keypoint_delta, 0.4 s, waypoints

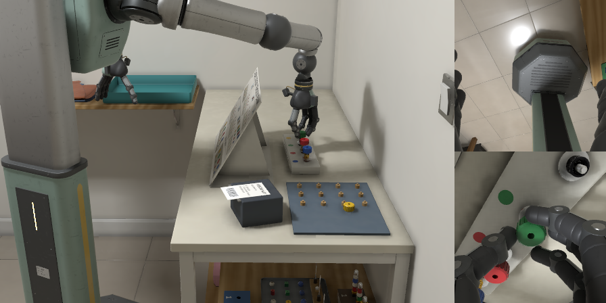R 245 641 1786, 0 100 -1, 76 0 65, 29, tips 0 -21 146, 23 5 142, 0 25 148, -23 6 143. L -408 584 2006, 0 100 0, 90 0 -44, 126, tips 0 76 145, 23 -74 147, 0 -74 147, -23 -74 147. Base. Camera 721, 0 37 93, 100 1 0

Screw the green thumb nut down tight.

R501501502489499490513499511t500490499i500521504m500507499r500520503 L500500501500500499500501499 B500500500
